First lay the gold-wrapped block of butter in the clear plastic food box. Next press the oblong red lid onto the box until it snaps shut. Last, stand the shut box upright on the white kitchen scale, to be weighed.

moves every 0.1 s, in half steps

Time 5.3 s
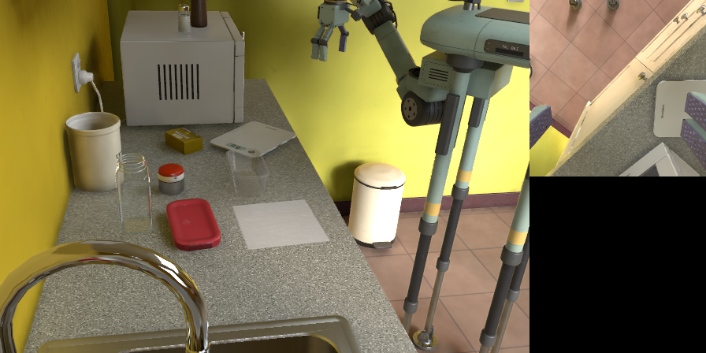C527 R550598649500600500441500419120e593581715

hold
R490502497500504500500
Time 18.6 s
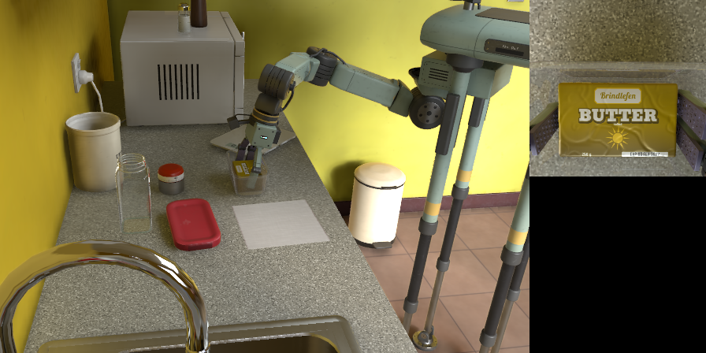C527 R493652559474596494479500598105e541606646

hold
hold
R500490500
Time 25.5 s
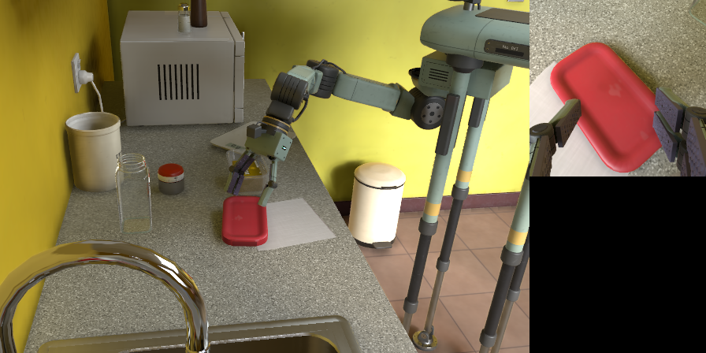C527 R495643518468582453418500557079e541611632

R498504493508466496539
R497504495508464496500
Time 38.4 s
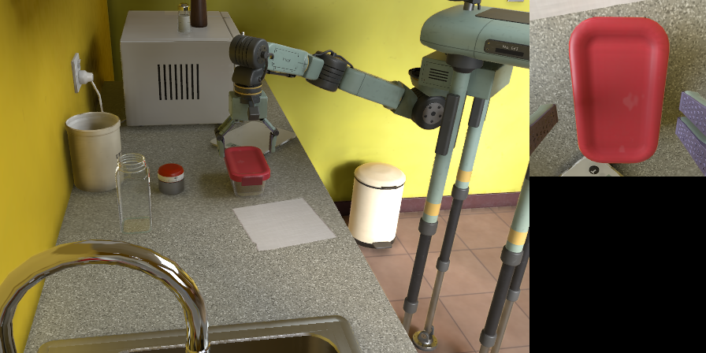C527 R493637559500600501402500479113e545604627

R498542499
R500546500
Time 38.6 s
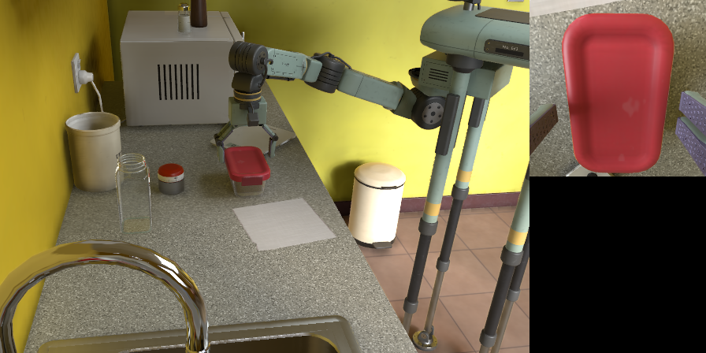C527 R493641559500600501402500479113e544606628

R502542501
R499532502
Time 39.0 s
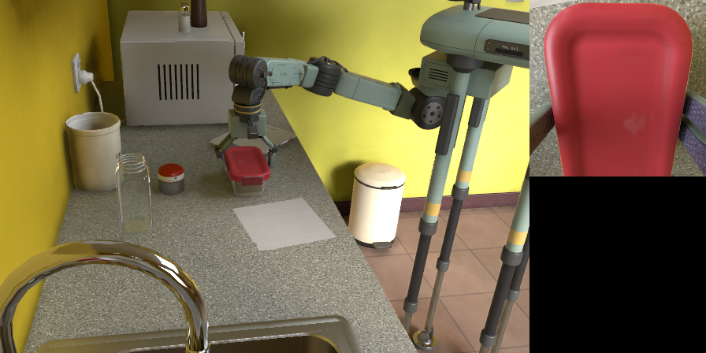C527 R493648559500600501402500479113e542609631

hold
R500500500500500500480
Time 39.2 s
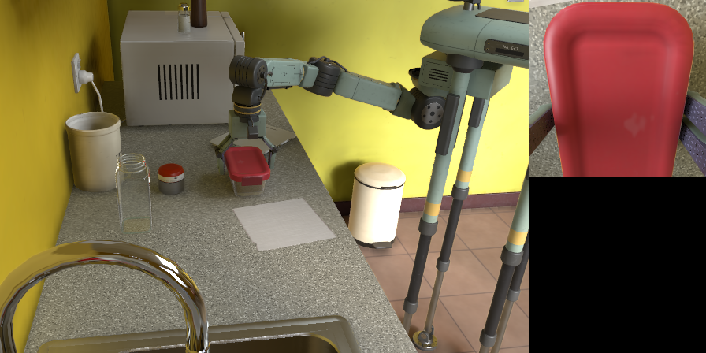C527 R493648559500600501402500479113e542609631

hold
hold
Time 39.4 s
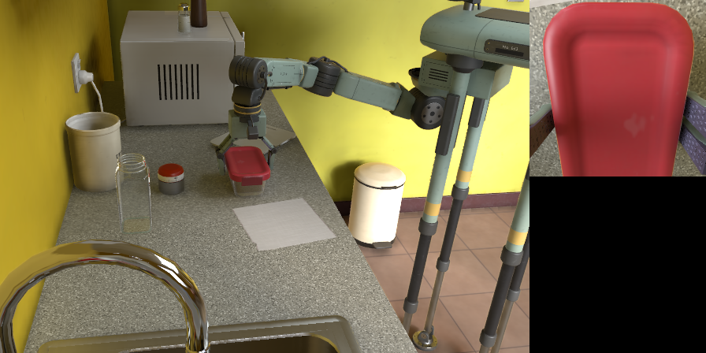C527 R493648559500600501402500479107e542609631

hold
hold
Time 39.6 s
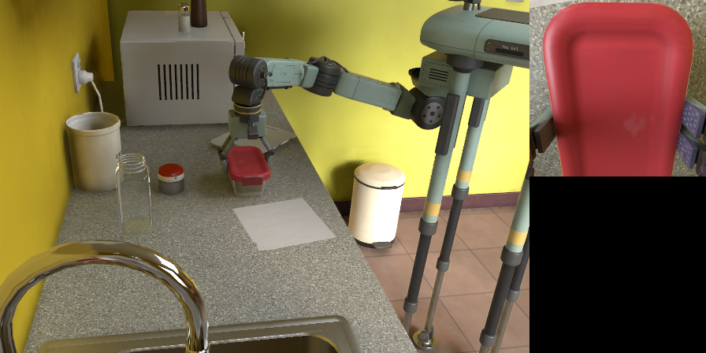C527 R493648559500600501402500479096e542609631

hold
hold
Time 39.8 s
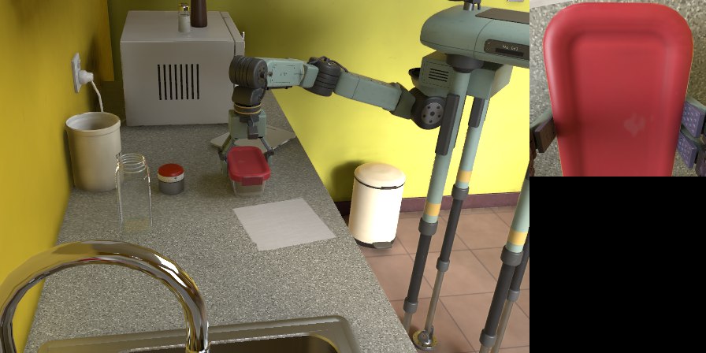C527 R493648559500600501402500479096e542609631

hold
R501478504
R501454515
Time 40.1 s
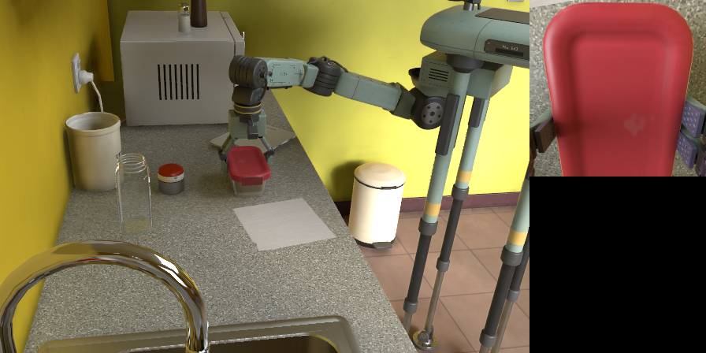C527 R493647559500600501402500479096e542609631

R506436542
R507436571
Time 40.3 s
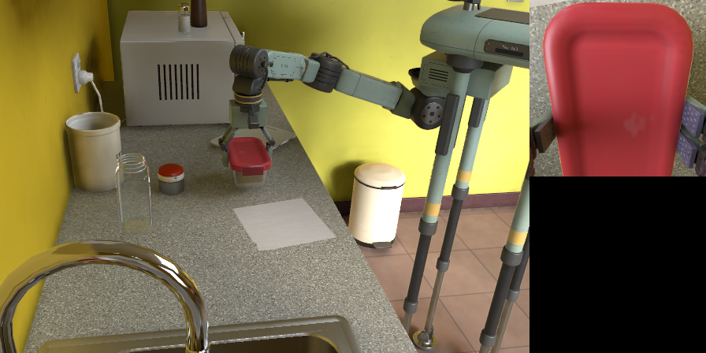C527 R493640562500600501402500479096e543605633

R507456597
R509480612e493496615
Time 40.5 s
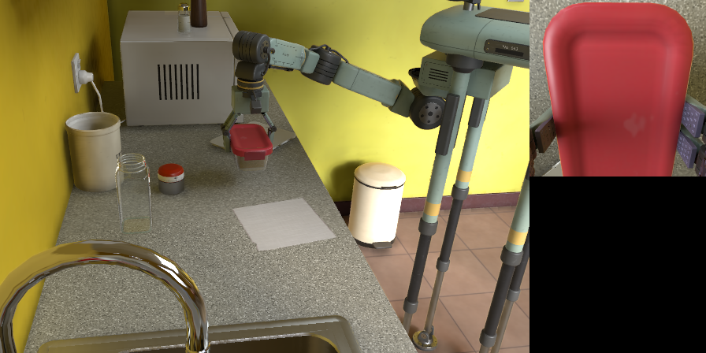C527 R494635572499600500402500479096e542603643

R512494621
R512498621
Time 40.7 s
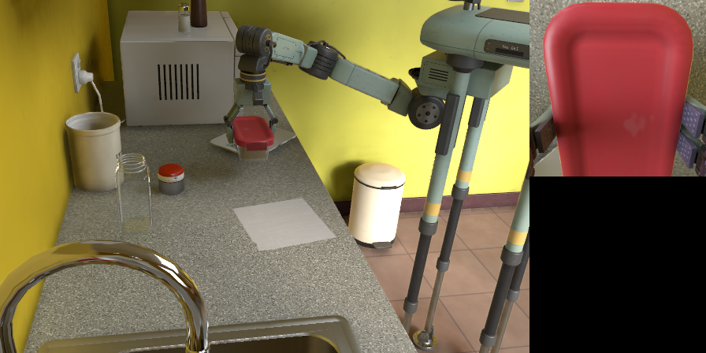C527 R495635584499600500402499479096e542603655

R512498621
R511498617
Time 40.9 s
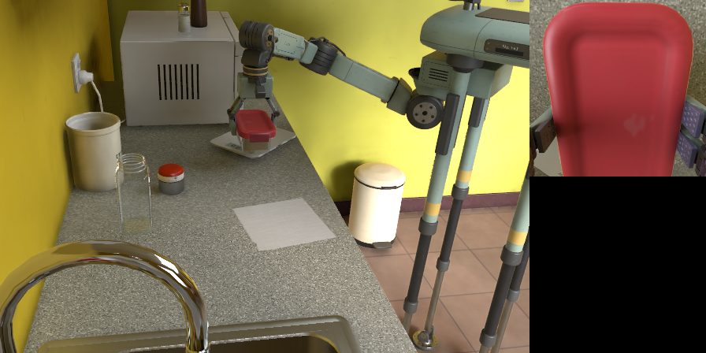C527 R496635596499600500402499479096e543603668

R511498617
R512498615
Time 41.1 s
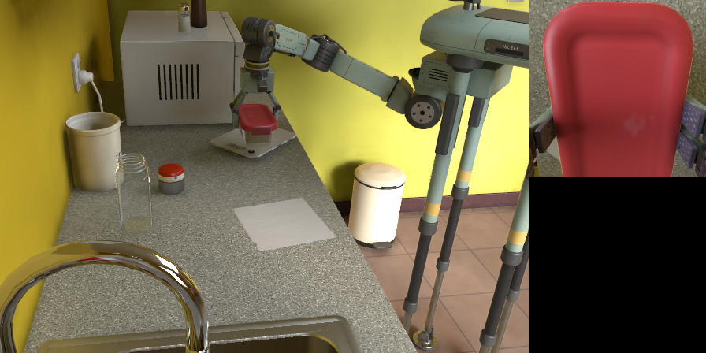C527 R497635608499600500402499479096e546604678

R508506599
R505516575e533494563
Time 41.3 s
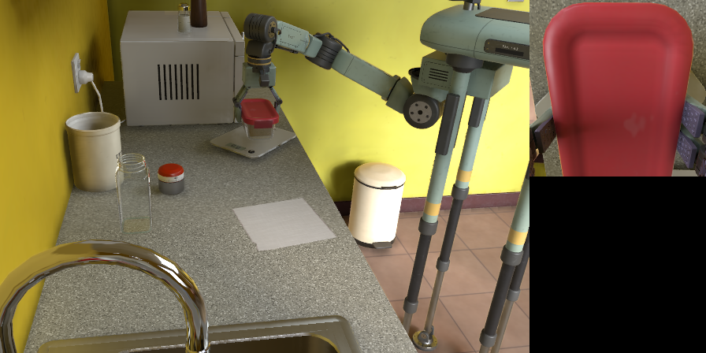C527 R498635619499600500402500479096e549605687

R503532549e527492546
R505536531
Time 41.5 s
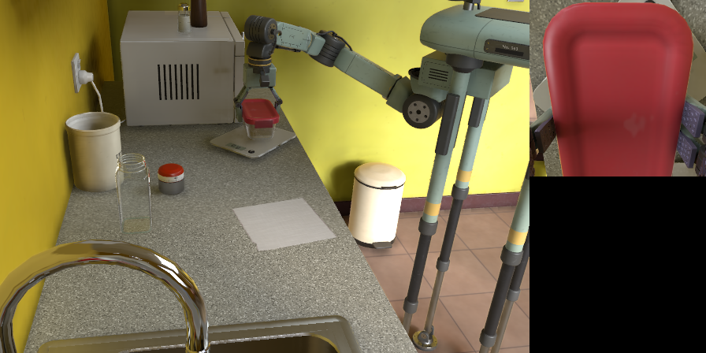C527 R499638625500600501402500479096e552604692

R502532513
R499520504
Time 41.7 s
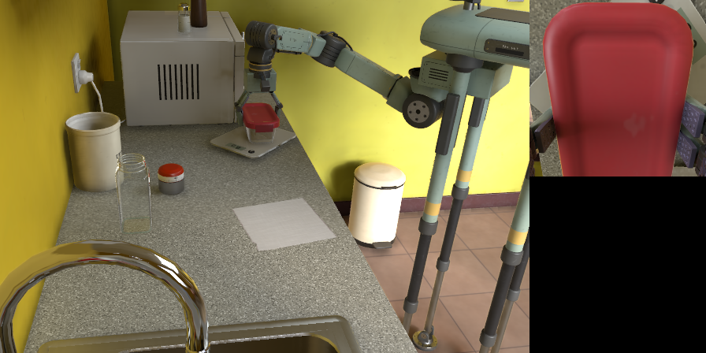C527 R499642626500600501402500479096e553605695

R500508500
hold
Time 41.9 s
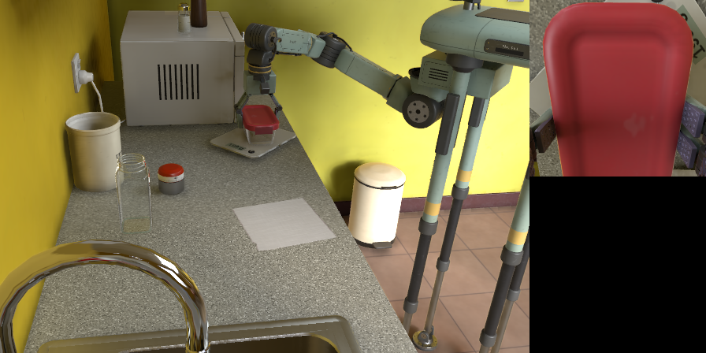C527 R499643626500600501402500479096e553606695

hold
R500498500
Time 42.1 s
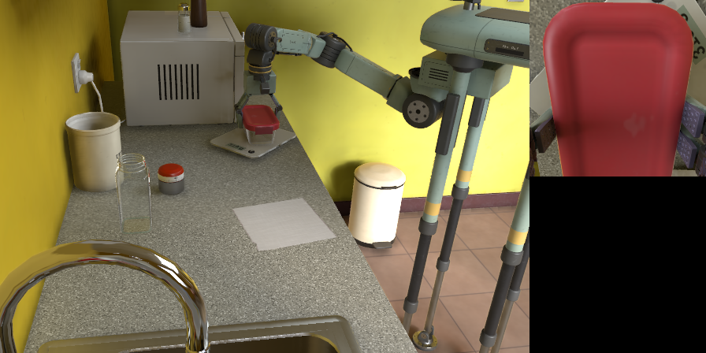C527 R499643626500600501402500479096e553606695

hold
hold
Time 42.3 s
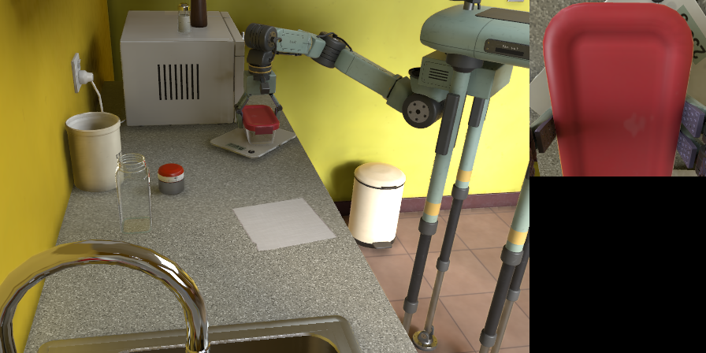C527 R499643626500600501402500479096e553606695

hold
R500500500500500500514
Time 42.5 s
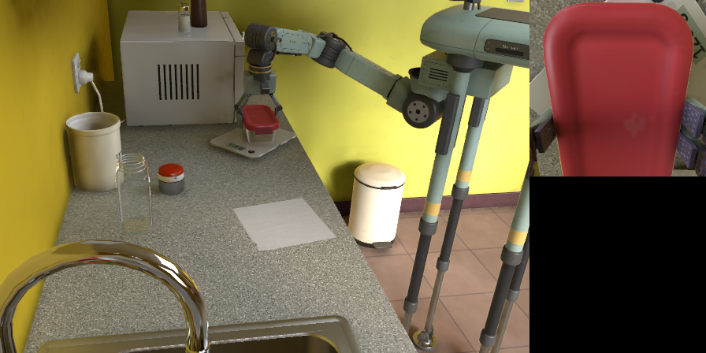C527 R499643626500600501402500479096e553606695

hold
hold
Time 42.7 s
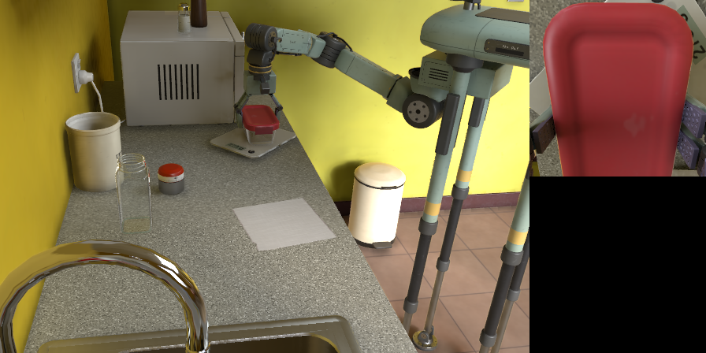C527 R499643626500600501402500479101e553606695

hold
R500500500500500500512
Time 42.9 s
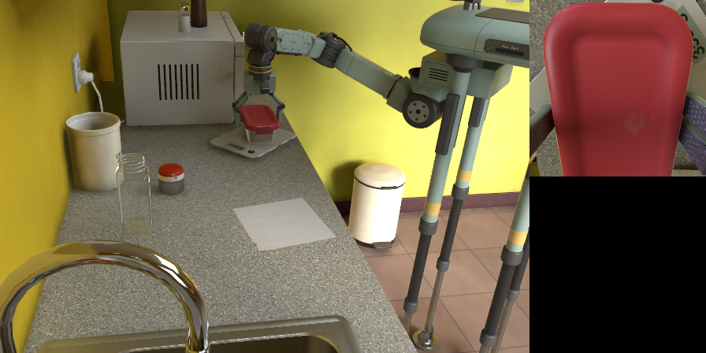C527 R499643626500600501402500479110e553606695

R500486500
R500466500
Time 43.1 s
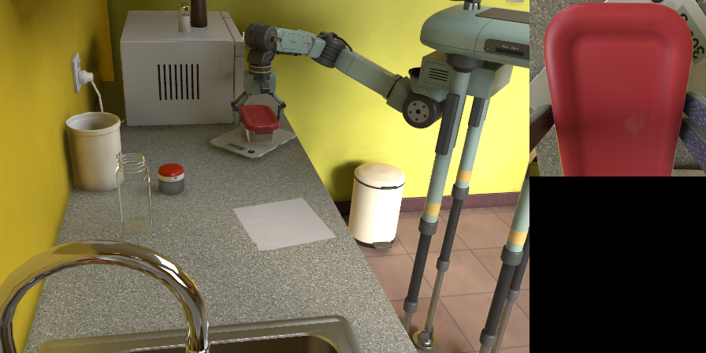C527 R499642626500600501402500479119e553605695

R506438500
R516418503
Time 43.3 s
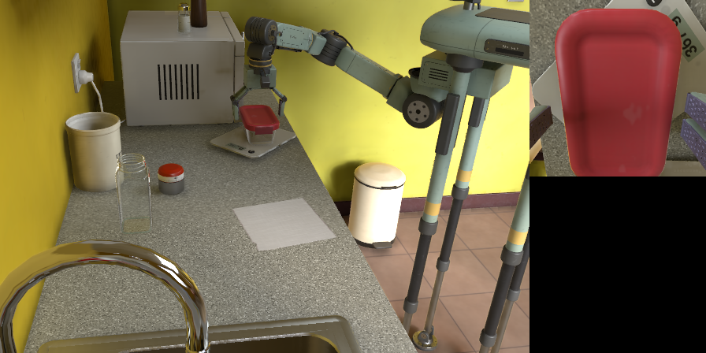C527 R499637626500600501402500479120e553603694

R536414507
R551426510
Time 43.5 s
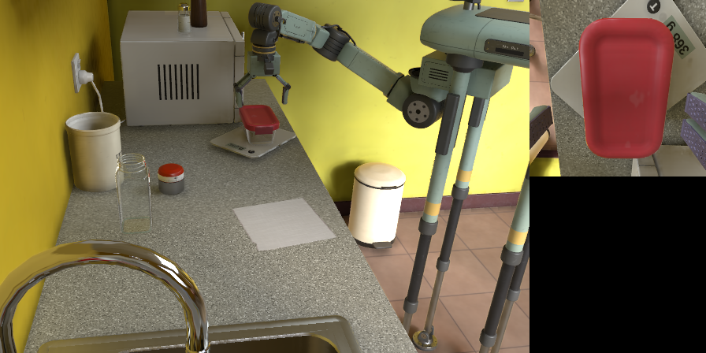C527 R502627627500600501402500479120e555598693

R551450510
R543468510
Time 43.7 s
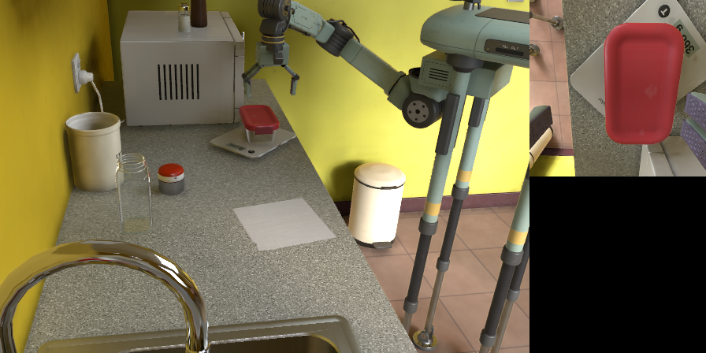C527 R508622628499600501402499479120e558595695

R526484504
hold
